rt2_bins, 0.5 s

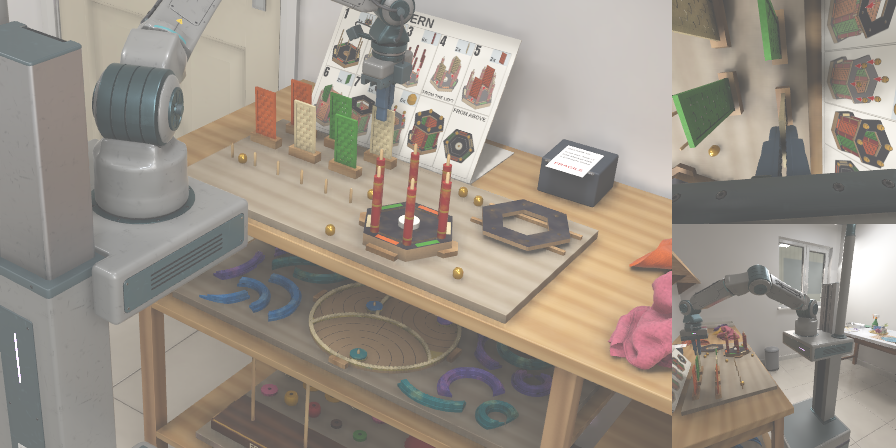R 679 -49 129, 0 0 -100, 100 0 0, 4. Base. Camera -1044 -1118 1027, 72 49 -50, 58 -81 5

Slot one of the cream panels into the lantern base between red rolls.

0 128 128 138 128 128 128 255 128 128 128
